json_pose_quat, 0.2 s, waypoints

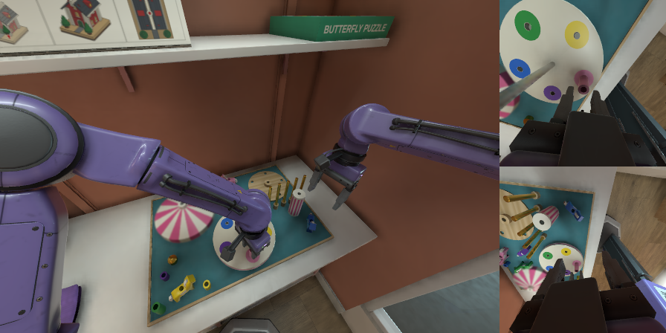R 435 -205 1048, -12 14 -98, -77 -63 0, 71. L 345 1 896, -1 2 -100, -76 -65 -1, 35. Base. Camera 134 1 1427, 74 2 -67, 2 -100 0
{"right": {"position": [0.435, -0.205, 1.048], "rotation": [0.038, -0.900, 0.426, 0.084], "gripper": 0.071}, "left": {"position": [0.345, 0.001, 0.896], "rotation": [0.006, -0.907, 0.420, 0.006], "gripper": 0.035}, "base": [0.000, 0.000, 0.000]}

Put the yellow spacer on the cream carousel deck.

{"right": {"position": [0.472, -0.197, 1.015], "rotation": [0.085, -0.783, 0.607, 0.107]}, "left": {"position": [0.320, 0.042, 0.897], "rotation": [0.047, -0.847, 0.525, 0.065], "gripper": 0.046}}
